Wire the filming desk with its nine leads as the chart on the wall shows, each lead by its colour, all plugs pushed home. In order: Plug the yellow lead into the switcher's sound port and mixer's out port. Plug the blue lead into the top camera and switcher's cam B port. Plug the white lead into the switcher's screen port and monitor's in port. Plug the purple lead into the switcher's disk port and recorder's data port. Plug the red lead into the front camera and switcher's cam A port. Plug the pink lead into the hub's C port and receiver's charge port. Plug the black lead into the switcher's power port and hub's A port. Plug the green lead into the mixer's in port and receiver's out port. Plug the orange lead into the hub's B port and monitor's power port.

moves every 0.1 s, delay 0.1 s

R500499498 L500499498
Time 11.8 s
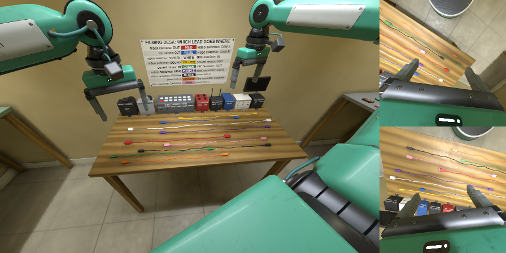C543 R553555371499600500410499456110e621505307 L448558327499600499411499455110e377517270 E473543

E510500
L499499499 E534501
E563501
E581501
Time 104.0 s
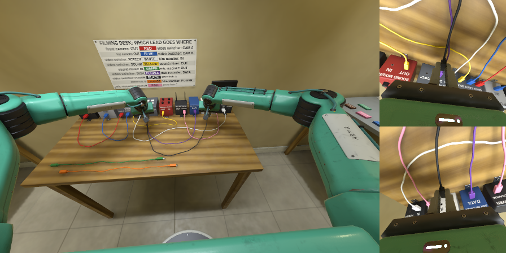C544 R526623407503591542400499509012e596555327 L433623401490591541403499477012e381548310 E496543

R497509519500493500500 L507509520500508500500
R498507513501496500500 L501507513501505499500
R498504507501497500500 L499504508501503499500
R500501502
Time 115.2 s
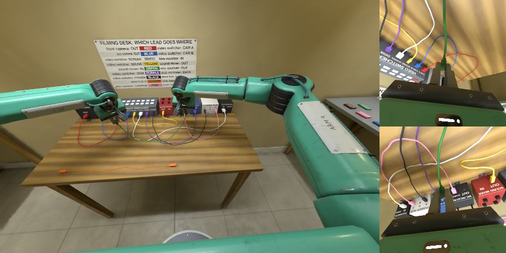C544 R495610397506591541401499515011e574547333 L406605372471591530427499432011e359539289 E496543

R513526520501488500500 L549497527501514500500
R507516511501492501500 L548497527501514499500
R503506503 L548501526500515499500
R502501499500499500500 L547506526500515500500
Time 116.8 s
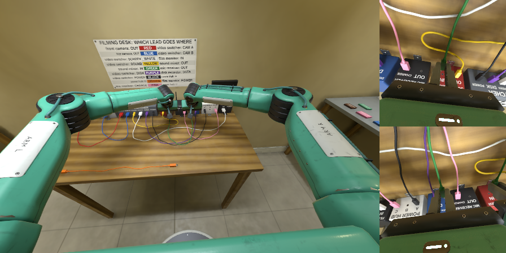C544 R501621407497591542400499494011e578555332 L465627413497591542400499493011e407555322 E496543

hold
hold
hold
L499499499
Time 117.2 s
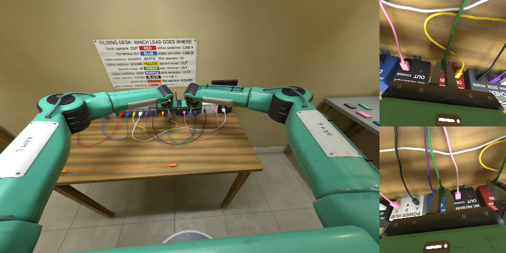C544 R501621407497591542400499494011e578555332 L465627413497591542400500493011e407555322 E496543

R499499499
L499499499
hold
hold
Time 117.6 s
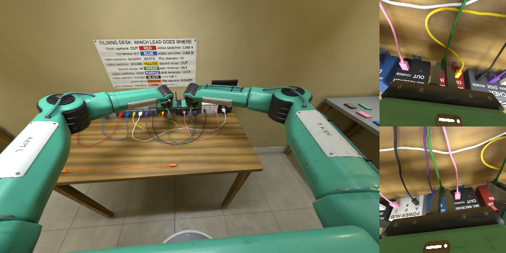C544 R500621407497591542400499494011e578555332 L465627413497591542400499493011e407555322 E496543

hold
L498498502
L495497505
L496498506
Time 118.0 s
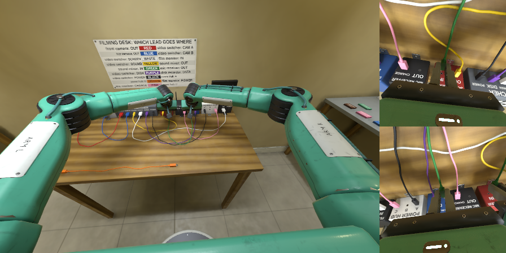C544 R500621407497591542400499494011e578555332 L464627414497591542400499493011e407556322 E496543

L499500506
L500501506
L500502506
L500501505
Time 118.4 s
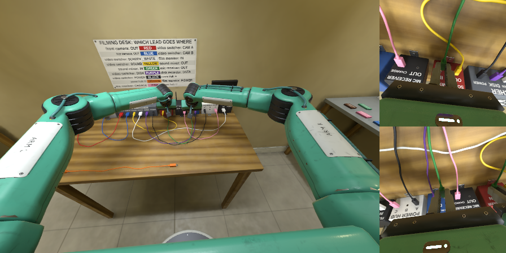C544 R500621407497591542400499494011e578555332 L463627418497591542400499493011e409557323 E496543

L500499506
L499499509
L499499510
L499499509
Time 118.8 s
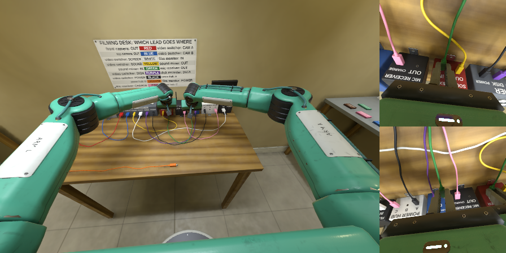C544 R500621407497591542400499494011e578555333 L463628420497591541400499493011e412558324 E496543

L499499509
L499499506
hold
L499499503
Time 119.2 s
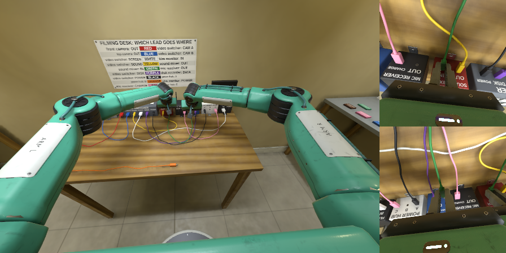C544 R500621408497591542400499494011e578556333 L463628422497592540400499493011e414559325 E496543

L500499500
L500499498
L500499497
hold
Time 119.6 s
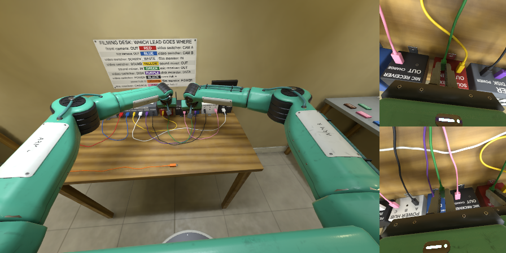C544 R500621407497591542400499494011e578556332 L463628421497591541400499493011e412558324 E496543

hold
L501499497500500500511
hold
hold
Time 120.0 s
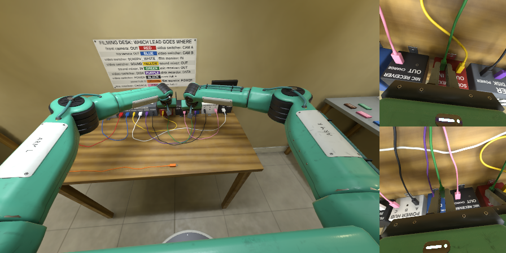C544 R500621407497591542400499494011e578555332 L463628421497591542400500493022e412558324 E496543

L499498499
L500497499
L500491495
R499499499 L498485490
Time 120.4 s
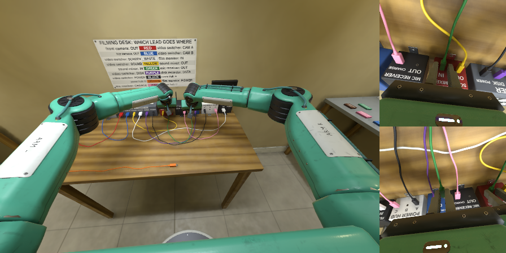C544 R500621407497591542400499494011e578555332 L463627421497591542400500493022e411558324 E496543

R493499498e491500501 L486482482
R484499498e482501503 L472483475
R471499498e471502504 L461489471500501500500
R461501498 L457495473
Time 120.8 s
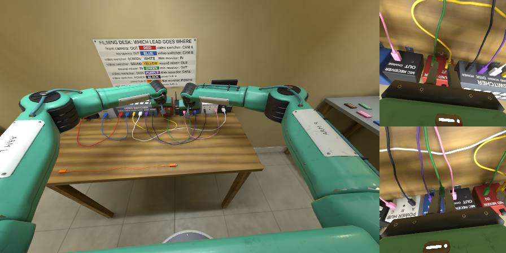C544 R495621407497591542400499494011e575555333 L455620412497591542400499493022e400552320 E496543

R460503501 L465499480
R466505504 L478500487
R481506509 L491499493500500500500
R494508513
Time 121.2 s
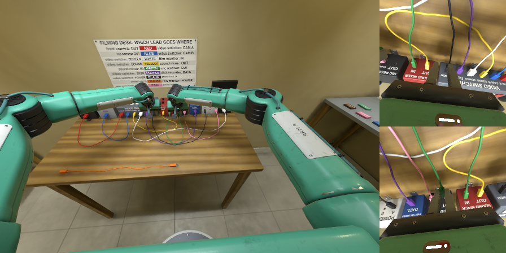C544 R480624409497591541400499494011e559558334 L443620405497591542400500494022e386550313 E496543

R500506511
R500504506
R500501502
L500499498
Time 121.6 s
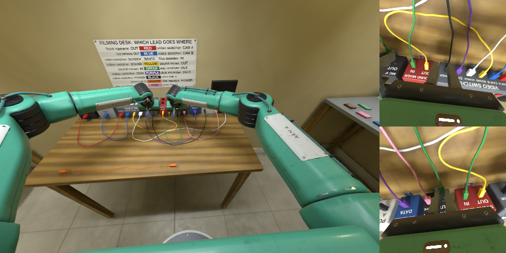C544 R479627413497591541400499494011e553561334 L442620405497591542400500494022e384550312 E496543

hold
L501499499
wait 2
R502499499 L502499499
hold
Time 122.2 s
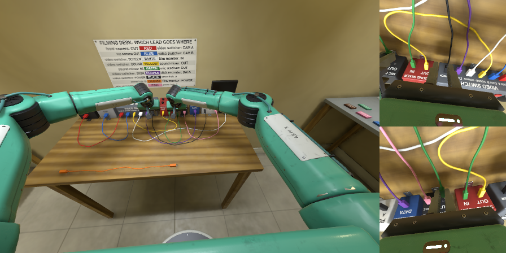C544 R479627413497591542400499494011e553561334 L442620404497591542400500494022e384550312 E496543

R502499499
hold
hold
hold
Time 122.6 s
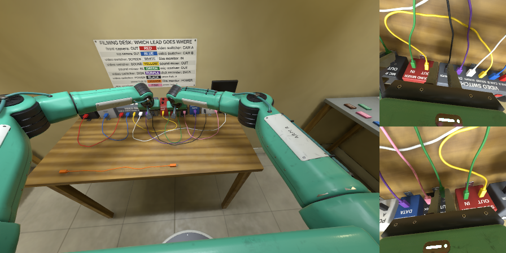C544 R479627414497591542400499494011e554561334 L442620404497591542400500494022e385550313 E496543

R503498501
R504498504
R503499506
R501500506
R500501506501501500500
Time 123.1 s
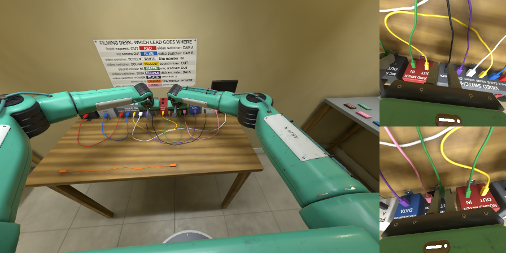C544 R480627416497591542400499494011e553562334 L442620404497591542400500494022e384550313 E496543

R500501505
R500500506
R500499507
R501499508
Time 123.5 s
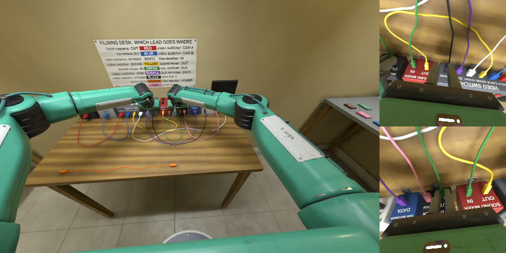C544 R480627419497591542400499495011e550563333 L442620405497591542400500494022e385550313 E496543

R501499509
R501499509
R501499510
hold
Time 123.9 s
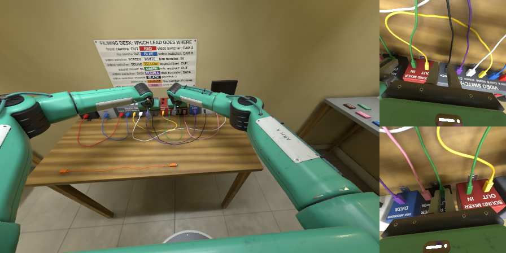C544 R479627422497591541400499495011e546564333 L442620405497591542400500494022e385550313 E496543

hold
R501499503
R501499500e501498501
R501499498e503497500
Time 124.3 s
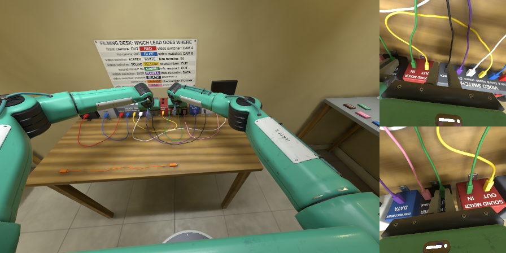C544 R479627422497591541400499495011e545564333 L442620405497591542400500494022e385551313 E496543

R501499497
hold
hold
R501499497500500500511
